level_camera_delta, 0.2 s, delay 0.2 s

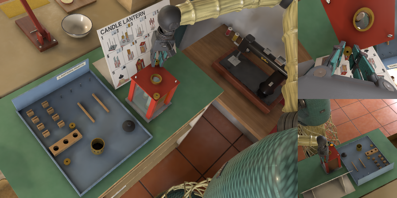R 178 838 707, 0 100 0, -99 0 -13, 23. Base. Camera 1056, 14 85 51, 99 -17 0

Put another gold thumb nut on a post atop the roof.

R498499499499595501494
